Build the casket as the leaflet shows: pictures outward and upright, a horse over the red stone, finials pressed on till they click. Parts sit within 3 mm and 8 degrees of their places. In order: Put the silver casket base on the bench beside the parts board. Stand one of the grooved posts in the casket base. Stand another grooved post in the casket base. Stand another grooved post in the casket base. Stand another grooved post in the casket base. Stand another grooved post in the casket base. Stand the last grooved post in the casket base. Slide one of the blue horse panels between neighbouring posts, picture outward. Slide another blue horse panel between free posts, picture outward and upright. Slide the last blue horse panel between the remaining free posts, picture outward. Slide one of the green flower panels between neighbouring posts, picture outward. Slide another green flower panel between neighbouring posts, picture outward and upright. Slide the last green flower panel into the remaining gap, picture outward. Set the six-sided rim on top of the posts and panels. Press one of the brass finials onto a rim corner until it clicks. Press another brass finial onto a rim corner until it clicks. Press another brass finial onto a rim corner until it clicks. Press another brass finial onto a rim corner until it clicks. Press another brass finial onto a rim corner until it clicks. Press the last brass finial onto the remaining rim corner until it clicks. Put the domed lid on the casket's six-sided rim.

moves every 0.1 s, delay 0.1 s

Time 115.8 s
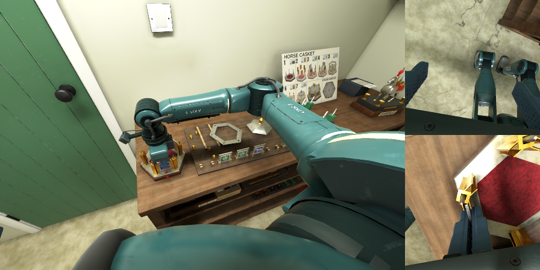C544 R467611324500600499468501595003e542553337 L411570256500600500587500549110e391492187 E471543

hold
hold
R500494500
R500484500
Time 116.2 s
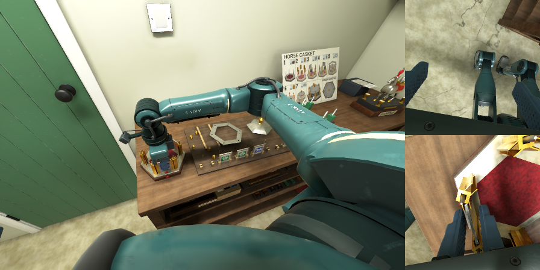C544 R467611324500600499468501595018e542552337 L411570256500600500587500549110e391492187 E471543

R502472500
R504464501
R517466504
R537475509
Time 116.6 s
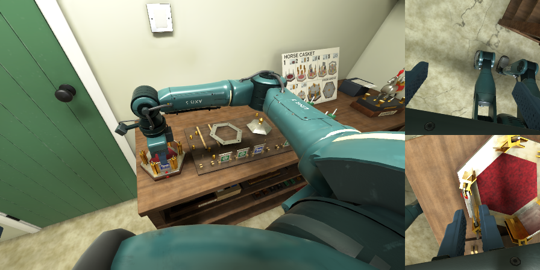C544 R469599324500600500468500595018e545546338 L411570256500600500587500549110e391492187 E471543

R553487513500501500500
R559495514
R560500514500501499500
R560502514
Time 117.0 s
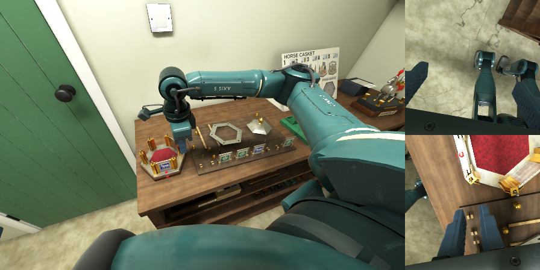C544 R490594329500600500469500595018e569545335 L410570256500600500587500549110e391492187 E471543

R561504514
R561505515500501500500
R560506515
R560507514500501499500
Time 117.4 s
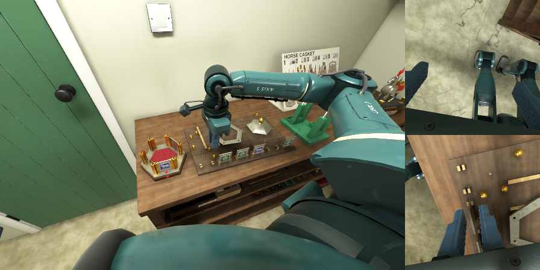C544 R519596336499600500470500595018e593545323 L410570256500600500587500549110e391492187 E471543

R559507514500501499500
R560508515
R556510514500501500500
R550511512
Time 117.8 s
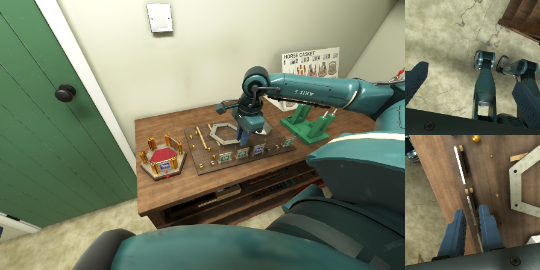C544 R541599341500600500471500596018e610543306 L410570256500600500587500549110e391492187 E471543

R539511509500501499500
R526512506
R514510503
hold
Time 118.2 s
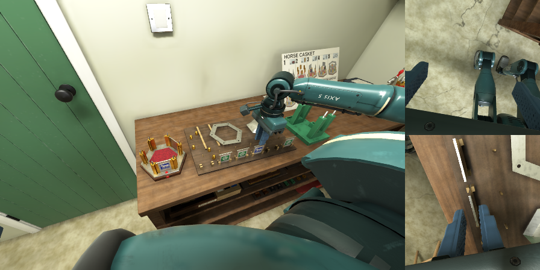C544 R555604345500600500472500596018e615542299 L410570256500600500587500549110e391492187 E471543

hold
hold
R500505501500499500500
R500510501
